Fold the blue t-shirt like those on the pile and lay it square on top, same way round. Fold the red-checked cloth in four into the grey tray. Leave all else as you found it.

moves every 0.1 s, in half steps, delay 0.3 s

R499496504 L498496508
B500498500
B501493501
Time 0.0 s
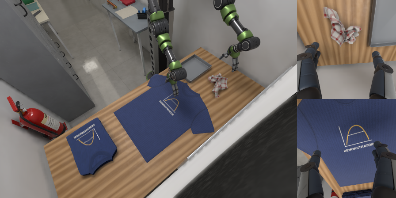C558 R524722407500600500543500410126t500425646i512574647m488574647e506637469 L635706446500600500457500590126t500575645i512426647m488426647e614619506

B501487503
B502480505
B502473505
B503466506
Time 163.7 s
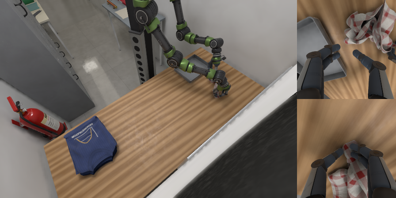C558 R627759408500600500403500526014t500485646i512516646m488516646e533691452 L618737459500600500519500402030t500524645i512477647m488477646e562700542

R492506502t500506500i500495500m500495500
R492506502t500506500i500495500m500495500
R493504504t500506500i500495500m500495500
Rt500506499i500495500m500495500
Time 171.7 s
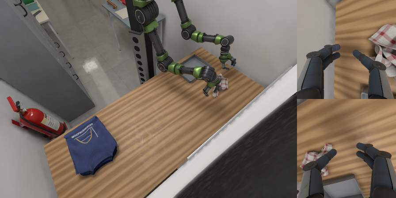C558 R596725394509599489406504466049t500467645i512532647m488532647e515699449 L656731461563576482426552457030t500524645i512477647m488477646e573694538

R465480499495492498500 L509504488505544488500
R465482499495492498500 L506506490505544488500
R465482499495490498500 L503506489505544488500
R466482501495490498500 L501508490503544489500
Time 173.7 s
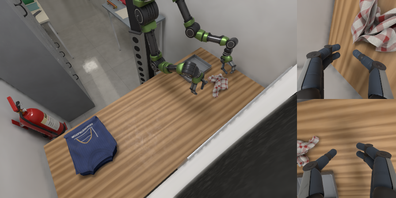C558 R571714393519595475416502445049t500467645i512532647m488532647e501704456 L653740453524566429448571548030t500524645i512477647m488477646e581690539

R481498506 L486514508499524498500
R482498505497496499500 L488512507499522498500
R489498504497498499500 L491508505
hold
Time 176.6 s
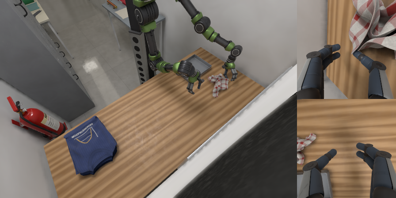C558 R566713394520594473419500442049t500467645i512532647m488532647e497706459 L656749441508565424462572558030t500524645i512477647m488477646e595673526

L490492499500502500500
L489492497
L486492496
L486494496
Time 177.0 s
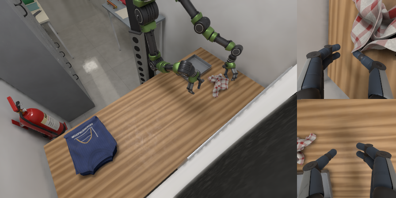C558 R566713394520594473419500442049t500467645i512532647m488532647e497706459 L656747440508565424462572558030t500524645i512477647m488477646e594673526

hold
hold
hold
hold
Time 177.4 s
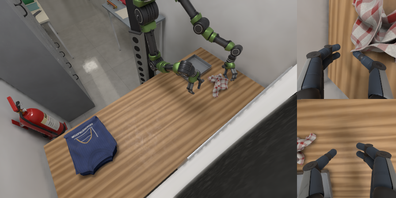C558 R566713394520594473419500442049t500467645i512532647m488532647e497706459 L654747439508565424462572558030t500524645i512477647m488477646e593674526

hold
hold
L497496504
hold
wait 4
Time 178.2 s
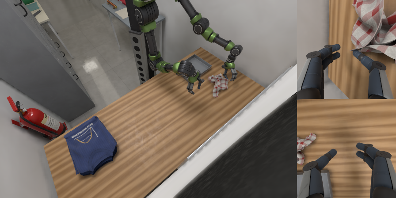C558 R566713394520594473419500442049t500467645i512532647m488532647e497706459 L654746439508565424462572558030t500524645i512477647m488477646e593675526

L496498502502504495500
L494498501503510489500
L491498500506516483500
L491500500507520480500
L491500500509522479500
L491500500510524476500
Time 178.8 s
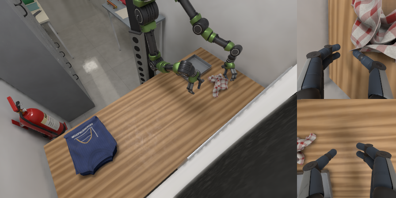C558 R566713394520594473419500442049t500467645i512532647m488532647e497706459 L654746439508565425467573560030t500524645i512477647m488477646e592675526

L491500500511524474500
L488500500511526474500
L490500499511526474500
L490500499511526474500
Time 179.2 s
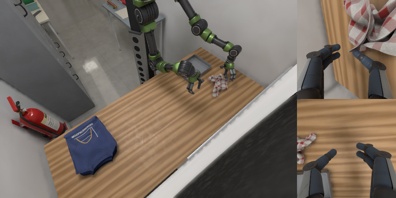C558 R566713394520594473419500442049t500467645i512532647m488532647e497706459 L652747439506568427481573566030t500524645i512477647m488477646e590677525

L490500499511526474500
L490500499510524476500
L491500500507520480500
L494500501506516483500
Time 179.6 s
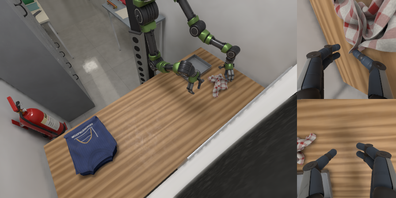C558 R566713394520594473419500442049t500467645i512532647m488532647e497706459 L651747438506572431505569572030t500524645i512477647m488477646e587679525

hold
L496498502503506494500
L496498502501502497500
hold
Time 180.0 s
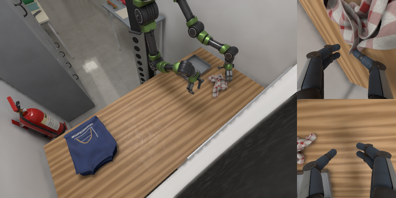C558 R566713394520594473419500442049t500467645i512532647m488532647e497706459 L650748438507574433521564574030t500524645i512477647m488477646e584681525

L499498503
hold
hold
hold
hold
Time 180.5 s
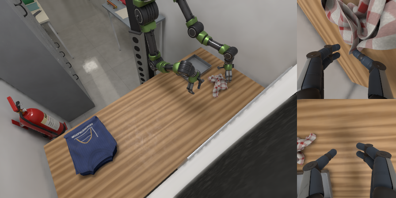C558 R566713394520594473419500442049t500467645i512532647m488532647e497706459 L649748438507575434523563574030t500524645i512477647m488477646e583681525

hold
L499502503t500495500i500505500m500504500
L498508501
L497512499t500495500i500505500m500504500
L497512499t500495500i500505500m500504500
L497510499t500495500i500505500m500504500
L498508501t500495500i500505500m500504500
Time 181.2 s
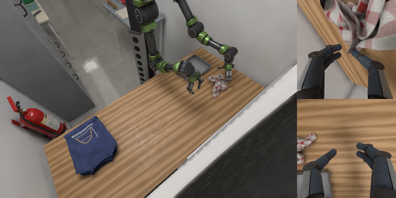C558 R566713394520594473419500442049t500467645i512532647m488532647e497706459 L650748438507575434523563574024t500521645i512480647m488479646e583681524

Lt500495500i500505500m500504500
L499502503t500495500i500505500m500504500
L497502504t500495500i500505500m500504500
Lt500495500i500505500m500504500
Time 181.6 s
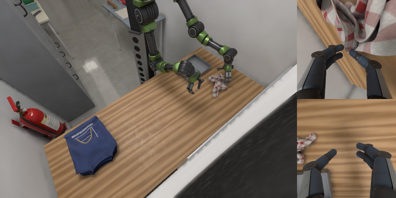C558 R566713394520594473419500442049t500467645i512532647m488532647e497706459 L649751437507575434523563574012t500515645i512486647m488484646e584680524

Lt500495500i500505500m500504500
L500500504t500495500i500505500m500505500
L500500504t500495500i500506500m500505500
Lt500495500i500506500m500505500
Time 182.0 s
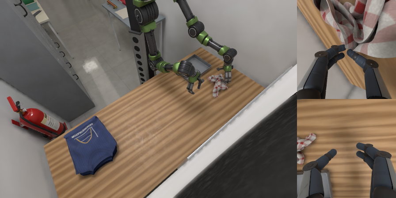C558 R566713394520594473419500442049t500467645i512532647m488532647e497706459 L649751437507575434523563574001t500509646i512492647m488489646e584680524

Lm500505500
L498498505m500505500
L499498507m500506500
Lt500486493i500512494m500509495
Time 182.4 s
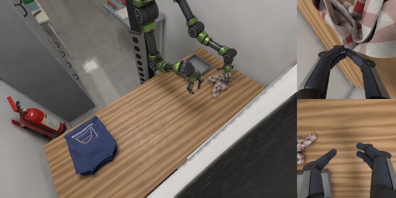C558 R566713394520594473419500442049t500467645i512532647m488532647e497706459 L649751437507575434523563574000t500504647i512496648m488494647e584680524

L501498506t500476485i500520489m500517490
L500498504t500469478i500526484m500523485
Lt500471480m500522487
Lt500475482i500523486
Lt500479485i500518489m500518490
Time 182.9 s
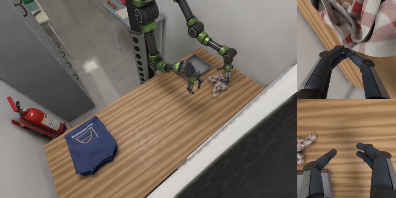C558 R566713394520594473419501442049t500467645i512532647m488532647e497706459 L649751438507575434523563574000t500502645i512498647m488497646e584681524

Lt500482487m500515491
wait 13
L497490504
L497480506
L495470507
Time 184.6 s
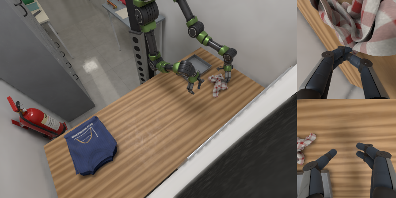C558 R566713394520594473419500442049t500467645i512532647m488532647e497706459 L650752438507575434523563574000t500493640i512506643m488503643e584681524

L493462508
L492460511
L492458511
L494462510
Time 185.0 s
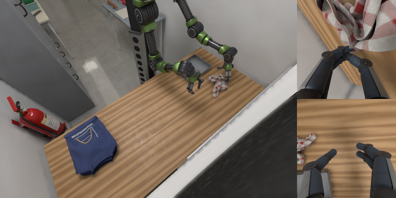C558 R566713394520594473419500442049t500467645i512532647m488532647e497706459 L649748439507575434523563574000t500493640i512506643m488503643e583682525

L495468507
L496478505
hold
Lt500512505i500490504m500493504
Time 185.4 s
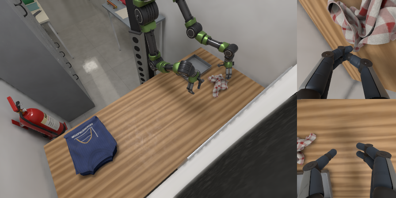C558 R566713394520594473419501442049t500467645i512532647m488532647e497706459 L648742440507575434523563574000t500493640i512506643m488503643e581684527

Lt500513505m500492504
Li500491504
Lt500509503i500491504
Lt500509503i500490504m500493503
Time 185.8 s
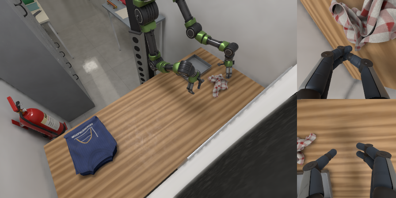C558 R566713394520594473419500442049t500467645i512532647m488532647e498706459 L648740440507575434523563574000t500496642i512504644m488503644e581685527

hold
Lt500509503m500492503
hold
Lt500509503
hold
Lt500509503
Lt500509502
Li500489505
Lt500508502
Lt500509502i500487505m500490504
Lt500517504i500479507m500482506
Lt500527504i500474506m500476505
Lt500531504i500469507m500469506
Lt500529504m500476504
Lt500512501i500482502m500486501
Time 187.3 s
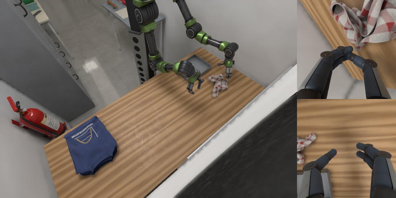C558 R566713394520594473419500442049t500467645i512532647m488532647e497706459 L648740440507575434523563574000t500500639i512506641m488502643e581685527

Li500491500m500494499
Lt500499501i500496500m500498499
Li500499499
Lt500498501m500501499
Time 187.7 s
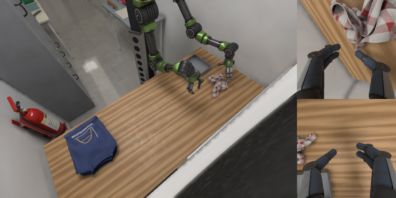C558 R566713394520594473419500442049t500467645i512532647m488532647e497706459 L648740440507575434523563574039t500530644i512475648m488473649e581685527

Li500501499
Lt500499501m500501500
Lm500501500
Lt500499500
hold
R499502503 L499496503t500499500
R499510503e502510499 Li500501500m500501500e502510499
R499520503e501522497 Le502520499
R499530503e503534496 Lt500499500m500501499e502532499
